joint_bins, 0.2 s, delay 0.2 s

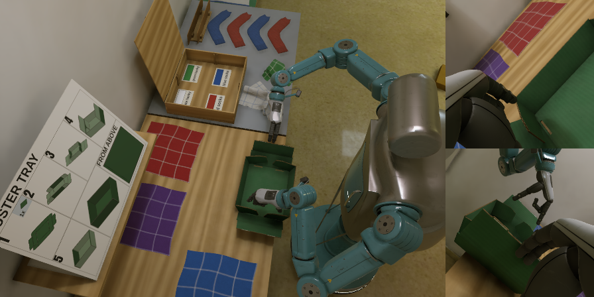R joints 80 59 -83 98 -49 54 105, 463 -172 108, -1 31 -95, -3 95 31, 69, tips 15 5 125, 21 89 125, 4 89 125. L joints 42 33 -41 136 24 -105 51, 440 150 111, 0 0 -100, -100 9 0, 72, tips 15 12 123, 15 -106 124, 6 -44 74. Torso joints 251. Base. Camera 467 628 1256, 13 -50 -85, -97 -25 0

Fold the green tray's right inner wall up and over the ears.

128 128 128 128 128 128 128 184 128 128 128 128 128 128 128 128 128 129 127 128 128 127 127 129 190 128 128 128 128 128 128 128 128 128 128 128 128 128
